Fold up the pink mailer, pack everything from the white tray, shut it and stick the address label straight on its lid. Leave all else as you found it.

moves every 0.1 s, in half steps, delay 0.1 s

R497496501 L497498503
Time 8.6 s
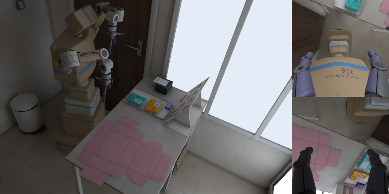C542 R459773554500600500514500599126t500426646i500574647e412692529 L460730633500600500486500401126t500575646i500426647e437679687

B500498499
R499498504 B501492497
B501483493
B502475490
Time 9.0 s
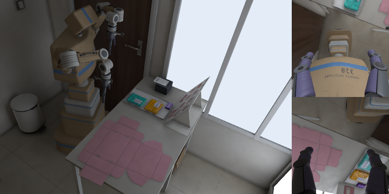C542 R458773551500600500515500599126t500426646i500574647e410692525 L459730629500600500485500401126t500575646i500426647e438680683

B502467487
B503459483
R496498499 B503453480
B503446478
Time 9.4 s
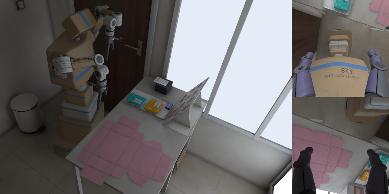C542 R452773530500600500520500598126t500426646i500574647e403692507 L457730609500600500480500402126t500575646i500426647e438680664

B503442477
B504437474
B504434473
B504431472
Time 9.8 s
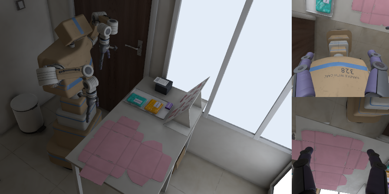C542 R440773499500600500527500596126t500426646i500574647e389692481 L451730577500600500473500404126t500575646i500426647e436680634

B503431472
B503430471
B504430471
B504432472
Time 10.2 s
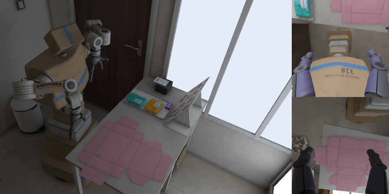C542 R424773466500600500535500594126t500426646i500574647e372692452 L441730543500600500465500406126t500575646i500426647e431679601

B504433473
B503438475
B503444477
L499498508 B503450480
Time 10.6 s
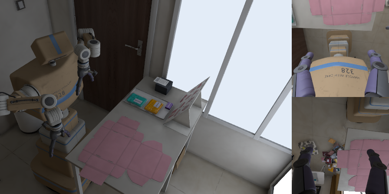C542 R407773438500600500542500591126t500426646i500574647e354692428 L430730513500600501458501409126t500575646i500426647e424679571

B503456482
B502463485
B502471488
B502478491
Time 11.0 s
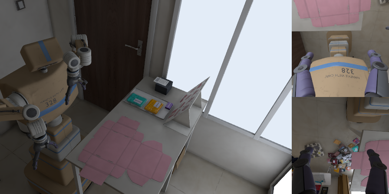C542 R396773421500600500546500589126t500426646i500574647e343692413 L422730495500600500454500411126t500575646i500426647e419679554

B501487495
hold
hold
hold
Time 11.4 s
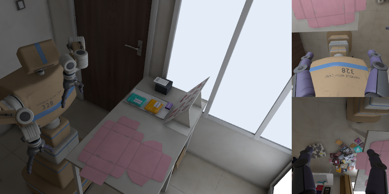C542 R394773418500600500547500588126t500426646i500574647e341692411 L421730492500600500453500412126t500575646i500426647e418679550

hold
hold
hold
hold
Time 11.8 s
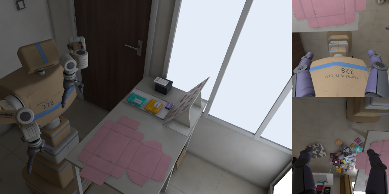C542 R394773418500600500547500588126t500426646i500574647e340692410 L421730491500600500453500412126t500575646i500426647e418680550

hold
R499496502
R498494493501506496500
R497492482503512492500
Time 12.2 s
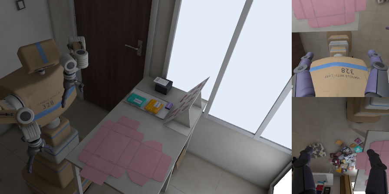C542 R394773417501600500548499588126t500426646i500574647e340692410 L421730492500600500453500412126t500575646i500426647e418680550

R497488470502520488500e466508493
R497486459504526482500e454510493
R494486448507532479500e442518491
R491488438511538474500e433530486
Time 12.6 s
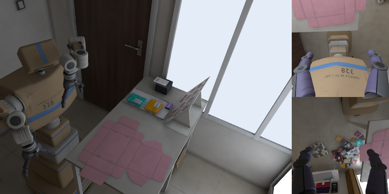C542 R393771408513599503563489577126t500426646i500574647e329695408 L421730492500600500453500412126t500575646i500426647e418680550

R489492433514542471500e427542484
R489498433517546468500e427556484
R491510432522548467500e428572482
R496524437524546466500e441584482
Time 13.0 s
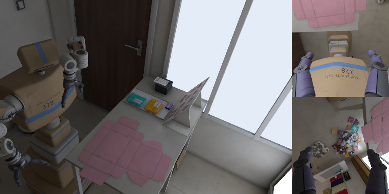C542 R392771393537592509579464550126t500426646i500574647e313707405 L421730492500600500453500412126t500575646i500426647e418680550

R506538445528542465500e451598482
R522552459532540467500e471612480
R542564474535534470500
R568570493537528472500
